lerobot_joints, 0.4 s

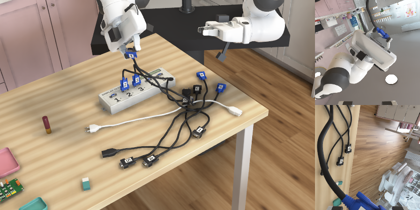R joints -16 32 31 92 -8 16 -121, 849 -206 1114, 66 29 -69, 46 56 68, 54. L joints -35 51 66 98 80 44 27, 732 34 1109, 21 -97 13, 92 24 31, 32. Camera 2045 -56 1852, -78 -5 -63, -2 100 -6
{"right_j1.pos": -15.7, "right_j2.pos": 31.5, "right_j3.pos": 31.2, "right_j4.pos": 91.5, "right_j5.pos": -8.0, "right_j6.pos": 15.8, "right_j7.pos": -121.3, "right_grip.pos": 68, "left_j1.pos": -35.3, "left_j2.pos": 50.7, "left_j3.pos": 66.4, "left_j4.pos": 98.0, "left_j5.pos": 80.0, "left_j6.pos": 44.1, "left_j7.pos": 26.6, "left_grip.pos": 39}

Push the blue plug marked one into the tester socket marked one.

{"right_j1.pos": -17.8, "right_j2.pos": 30.3, "right_j3.pos": 37.0, "right_j4.pos": 92.3, "right_j5.pos": -11.6, "right_j6.pos": 14.6, "right_j7.pos": -133.0, "right_grip.pos": 55, "left_j1.pos": -25.7, "left_j2.pos": 53.9, "left_j3.pos": 61.9, "left_j4.pos": 85.3, "left_j5.pos": 76.6, "left_j6.pos": 44.3, "left_j7.pos": 49.1, "left_grip.pos": 44}
